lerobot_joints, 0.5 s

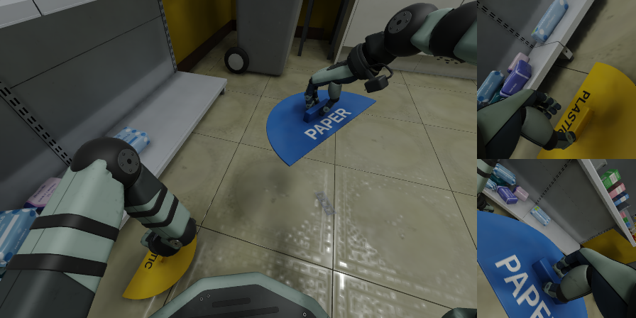R joints 165 22 1 93 -12 -47 -44, 520 -233 502, 0 0 -100, 71 71 0, 11, tips 13 25 104, 17 50 106, 4 48 105, -10 45 102. L joints 105 -5 22 116 57 19 80, 400 220 90, -1 0 -100, -56 -83 0, 44, tips 13 -11 104, 17 -67 105, 4 -68 106, -11 -68 102. Torso joints 52. Base. Head -6 48. Camera 131 -9 784, 66 -7 -74, -10 -99 0
{"right_j1.pos": 164.7, "right_j2.pos": 21.5, "right_j3.pos": 0.5, "right_j4.pos": 93.4, "right_j5.pos": -12.2, "right_j6.pos": -46.6, "right_j7.pos": -44.2, "right_grip.pos": 14, "right_thumb_x.pos": 13.3, "right_thumb_y.pos": 24.7, "right_thumb_z.pos": 104.4, "right_index_x.pos": 17.5, "right_index_y.pos": 49.9, "right_index_z.pos": 105.6, "right_middle_x.pos": 3.6, "right_middle_y.pos": 47.6, "right_middle_z.pos": 105.4, "right_ring_x.pos": -10.4, "right_ring_y.pos": 44.6, "right_ring_z.pos": 102.0, "left_j1.pos": 105.0, "left_j2.pos": -5.2, "left_j3.pos": 22.2, "left_j4.pos": 116.0, "left_j5.pos": 57.2, "left_j6.pos": 18.8, "left_j7.pos": 79.6, "left_grip.pos": 55, "left_thumb_x.pos": 12.7, "left_thumb_y.pos": -11.0, "left_thumb_z.pos": 104.2, "left_index_x.pos": 17.5, "left_index_y.pos": -67.1, "left_index_z.pos": 105.4, "left_middle_x.pos": 3.5, "left_middle_y.pos": -68.0, "left_middle_z.pos": 105.6, "left_ring_x.pos": -10.7, "left_ring_y.pos": -67.6, "left_ring_z.pos": 102.1, "t1.pos": 52.1, "forward.pos": 0.0, "left.pos": 0.0, "turn_left.pos": 0.0, "pan.pos": -5.9, "tilt.pos": 47.9}

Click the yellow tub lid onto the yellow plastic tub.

{"right_j1.pos": 164.7, "right_j2.pos": 21.6, "right_j3.pos": 0.5, "right_j4.pos": 93.5, "right_j5.pos": -12.2, "right_j6.pos": -46.6, "right_j7.pos": -44.2, "right_grip.pos": 0, "right_thumb_x.pos": 12.4, "right_thumb_y.pos": 37.5, "right_thumb_z.pos": 100.5, "right_index_x.pos": 16.9, "right_index_y.pos": 41.7, "right_index_z.pos": 102.5, "right_middle_x.pos": 3.1, "right_middle_y.pos": 44.1, "right_middle_z.pos": 103.4, "right_ring_x.pos": -10.5, "right_ring_y.pos": 41.5, "right_ring_z.pos": 100.7, "left_j1.pos": 95.5, "left_j2.pos": -7.3, "left_j3.pos": 19.5, "left_j4.pos": 106.1, "left_j5.pos": 55.7, "left_j6.pos": 20.4, "left_j7.pos": 78.2, "left_grip.pos": 37, "left_thumb_x.pos": 12.8, "left_thumb_y.pos": -18.3, "left_thumb_z.pos": 104.2, "left_index_x.pos": 17.4, "left_index_y.pos": -58.5, "left_index_z.pos": 105.4, "left_middle_x.pos": 3.6, "left_middle_y.pos": -59.5, "left_middle_z.pos": 104.9, "left_ring_x.pos": -10.7, "left_ring_y.pos": -58.9, "left_ring_z.pos": 102.2, "t1.pos": 52.2, "forward.pos": 0.0, "left.pos": 0.0, "turn_left.pos": 0.0, "pan.pos": -6.0, "tilt.pos": 47.9}
